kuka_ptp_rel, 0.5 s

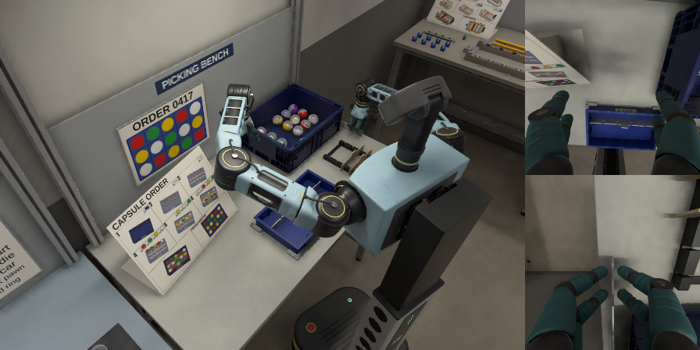R joints 67 44 -71 48 -104 80 77, 575 -424 33, 0 0 -100, -27 96 0, 12, tips 19 -14 131, 19 15 131, -19 15 131, -19 -15 131. L joints 105 37 -98 78 -78 93 -31, 551 205 250, 0 0 -100, 32 -95 0, 112, tips 19 66 131, 19 -66 131, -19 -66 131, -19 66 131. Torso joints 761. Base. Camera -332 703 1160, 58 -38 -72, -55 -83 0

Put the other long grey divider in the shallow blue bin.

R: GRIP(0.0)
R: SET_thumb({thumb_x 0.0, thumb_y 9.8, thumb_z 0.0})
R: SET_index({index_x 0.0, index_y -9.6, index_z -0.3})
R: SET_middle({middle_x 0.0, middle_y -9.6, middle_z -0.3})
R: SET_ring({ring_x 0.0, ring_y 9.6, ring_z -0.3})
